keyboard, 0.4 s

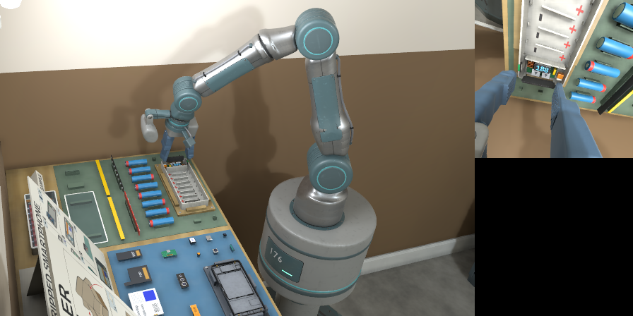R -102 911 1348, -20 96 20, -91 -11 -39, 64. Base. Camera 958, 7 55 83, 99 -13 0

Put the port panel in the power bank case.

> r12 w1 x5
